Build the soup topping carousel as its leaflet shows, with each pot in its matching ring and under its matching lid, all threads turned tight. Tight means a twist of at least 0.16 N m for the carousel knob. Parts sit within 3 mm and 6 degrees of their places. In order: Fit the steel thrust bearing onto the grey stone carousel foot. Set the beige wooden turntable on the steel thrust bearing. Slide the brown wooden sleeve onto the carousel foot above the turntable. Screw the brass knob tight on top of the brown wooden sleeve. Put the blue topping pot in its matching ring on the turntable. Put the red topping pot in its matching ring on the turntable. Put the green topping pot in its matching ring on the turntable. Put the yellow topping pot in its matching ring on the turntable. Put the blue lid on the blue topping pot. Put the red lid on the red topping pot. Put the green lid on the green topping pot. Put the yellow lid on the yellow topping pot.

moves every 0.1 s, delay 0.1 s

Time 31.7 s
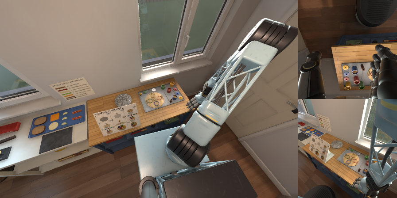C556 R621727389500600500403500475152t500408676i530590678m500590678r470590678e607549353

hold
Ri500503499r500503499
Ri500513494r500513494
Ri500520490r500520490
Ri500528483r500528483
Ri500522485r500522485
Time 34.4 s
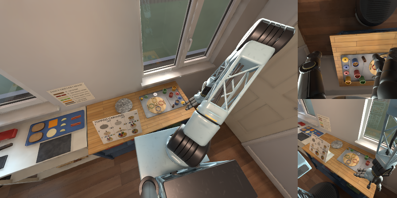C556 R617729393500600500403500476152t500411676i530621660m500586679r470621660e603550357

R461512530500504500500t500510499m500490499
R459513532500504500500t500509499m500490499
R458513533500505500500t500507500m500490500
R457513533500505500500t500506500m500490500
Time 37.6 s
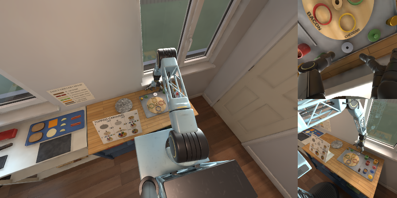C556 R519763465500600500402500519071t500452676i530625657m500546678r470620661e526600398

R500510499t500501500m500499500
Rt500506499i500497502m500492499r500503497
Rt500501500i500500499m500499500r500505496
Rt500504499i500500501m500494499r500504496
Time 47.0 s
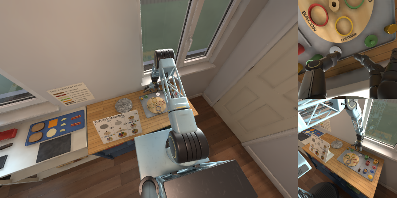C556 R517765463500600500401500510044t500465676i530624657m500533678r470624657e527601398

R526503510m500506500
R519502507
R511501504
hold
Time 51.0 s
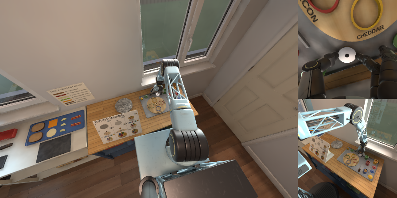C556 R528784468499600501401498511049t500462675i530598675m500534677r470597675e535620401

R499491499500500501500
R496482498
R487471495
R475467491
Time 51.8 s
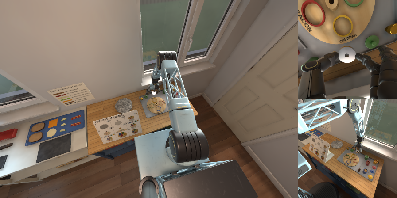C556 R511769461498600501401497511049t500462676i530598675m500534677r470595676e527604399

R448484479499501500500
R449484479
R448484479
R448485479500500500500e459484484
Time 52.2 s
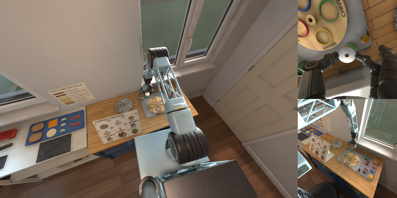C556 R490763452498600501401498512049t500462676i530598675m500534677r470595676e512596394

R447484480
R448484479
R448484479500501500500
R449484479
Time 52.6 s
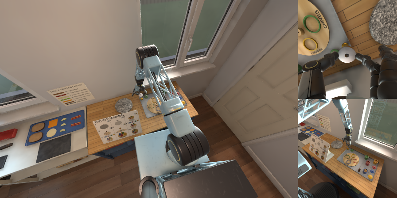C556 R469757443498600501401498512049t500462676i530598675m500534677r470595676e497590387

R448484479
R448484479
R448484479
R448484479
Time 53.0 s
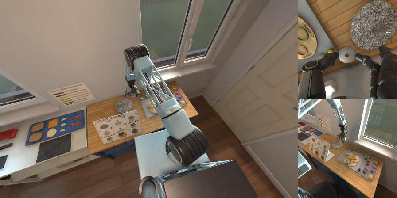C556 R446750433498600501401498513049t500462676i530598675m500534677r470595676e480584377

R448484479500501500500
R448485479
R450488480
R455494482e472505480
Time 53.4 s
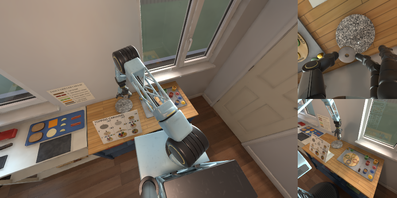C556 R425744425498600501401498514049t500462676i530598675m500534677r470595676e468582368

R470507487
R483517493
R495515498
hold
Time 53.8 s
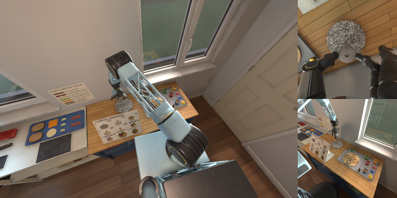C556 R416748421498600501401498514049t500462676i530598675m500534677r470595676e462586364

R501499500500500501500
hold
hold
R501503500499500498500
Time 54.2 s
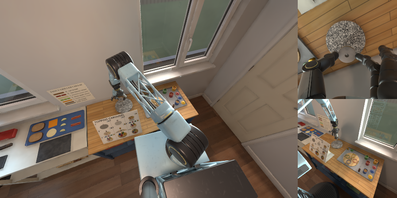C556 R416749421498600501401498514049t500462676i530598675m500534677r470595676e462588365

R502507500499500496500
R502511500
R501511500500500498500
R501510500
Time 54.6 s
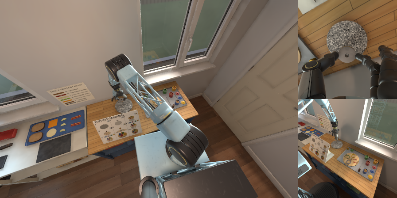C556 R417752421501600500401501513049t500462676i530598675m500534677r470595676e460591364

R500509500
R500511500
R501510500
R501506500
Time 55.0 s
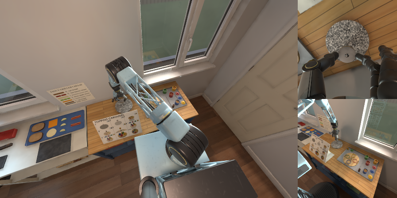C556 R417757421502600500401502513043t500464675i530598675m500530677r470595676e459596365

Rt500512498i500499500m500484496
Rt500508499m500485497
Ri500498500m500484497
Rt500507499i500497501m500484496
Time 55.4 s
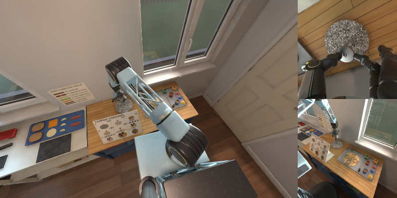C556 R416757421502600500401502513030t500474674i530597675m500527677r470595676e459596365

R502501500
R502498500m500484495
R502497500t500506499m500482495
R501497500
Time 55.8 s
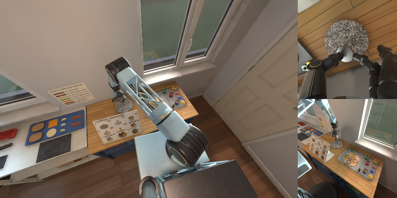C556 R416756421502600500401502513024t500477673i530595676m500525677r470595676e459596365

R502500501t500505499m500483495
R502504501t500506499m500483495
R502505500t500507498
R502504500t500506498
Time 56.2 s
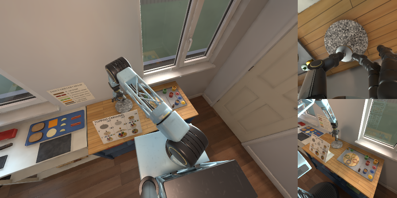C556 R415756422502600500401502513023t500477674i530594676m500523677r470595676e458596365

R500500500
hold
Rt500507498
hold
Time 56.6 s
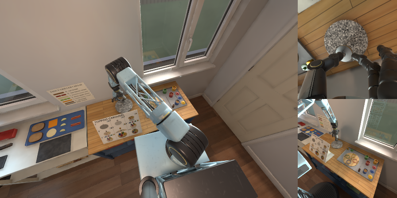C556 R415756421502600500401502513022t500477674i530594676m500522677r470595676e458596365

hold
R501510501
R500520501
R500529501
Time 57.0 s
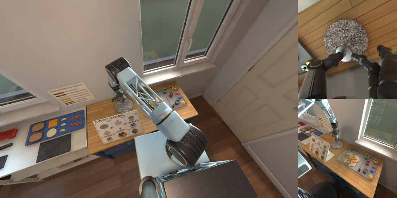C555 R415757422502600500401502513022t500476673i530594676m500522677r470595676e457597366

R500539500
R500548500
R498504503500500500500
hold
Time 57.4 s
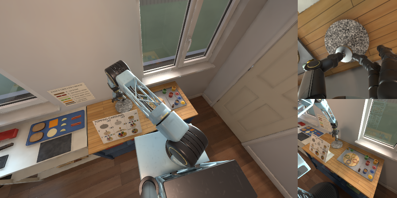C555 R413758424505600500401505514024t500476670i530594676m500523676r470595676e454601367

hold
hold
R501505500500500502500t500510498m500487495
R499505500m500485495
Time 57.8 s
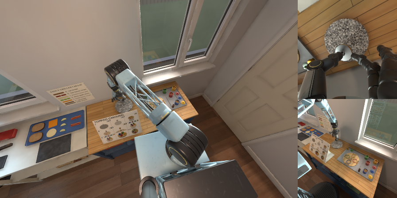C555 R414756423505600499401505514023t500474674i530594676m500520677r470595676e456598364

R499504500t500509498
R500503499
R500502499
R500501499
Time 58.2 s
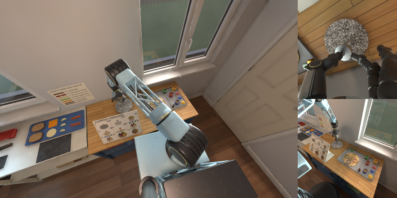C556 R415756422505600499401505514023t500474675i530594676m500520677r470595676e457598364

hold
Rt500491501m500499500
Rt500488502m500499500
Rm500499500
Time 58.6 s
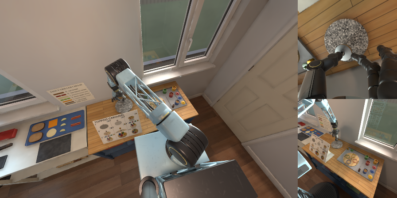C556 R415756422504600499401504514026t500472675i530594676m500521677r470595676e457598364

Rt500489502
Rt500489501
Rt500489501
Rt500491500m500499499
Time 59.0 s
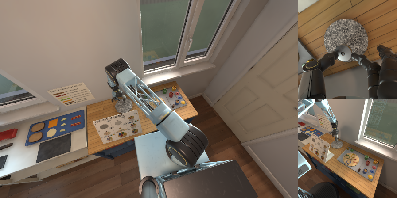C556 R415756422504600499401504514041t500457677i530594676m500521677r470595676e457598364

Rt500492499
Rt500492499
Rt500492499
Rt500492499
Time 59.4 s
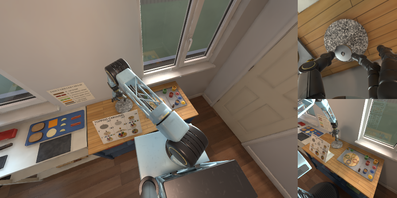C556 R415757422504600499401504514051t500448677i530594676m500522677r470595676e457598364

hold
hold
R502500499500500502500
R503501498501500505500
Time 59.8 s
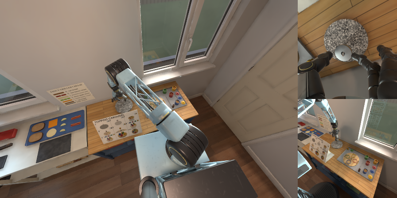C556 R415757422504600500401504514056t500443676i530594676m500522677r470595676e457598364

R504502498501500509500
R505503498502500512500m500498500
R504503499502500515500
R504503499502500514500
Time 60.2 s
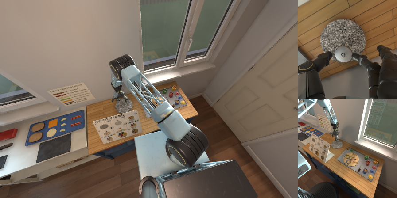C556 R415757421491600502401491513058t500442676i530594676m500523678r470595676e464594369

R503502500501500510500
hold
hold
hold
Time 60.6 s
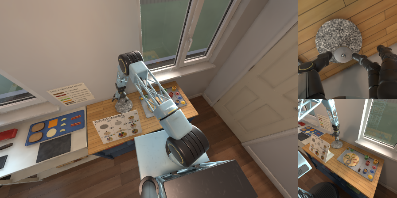C556 R415758421480598503403480513058t500442676i530594676m500524678r470595676e474592376

hold
Rt500512500m500501500
R501500500t500507502m500499500
Rt500506502m500497501
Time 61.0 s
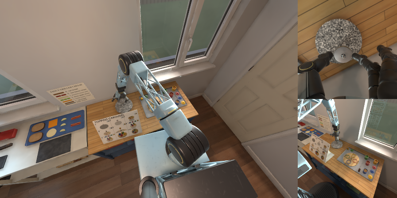C556 R416758421480598503403480513055t500447676i530594676m500524678r470595676e474592377

Rt500505502
Rt500505502
Rt500506502
Rt500508501
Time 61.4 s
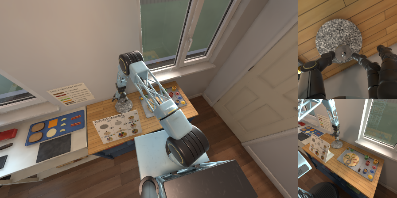C556 R416758421480598503403480513046t500453679i530594676m500522679r470595676e475592377

Rt500510500
Rt500511499
Rt500511499
Rt500510499
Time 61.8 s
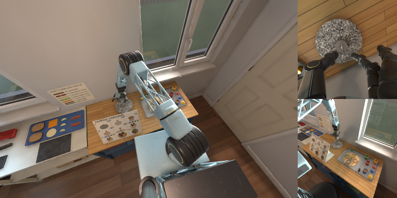C556 R416758421480598503403480513036t500462679i530594676m500521679r470595676e475592377

Rt500509500
Rt500508500
R501497500500500499500t500504498i500530481m500504499r500524486
R501492500500500497500t500498497m500507499r500530481
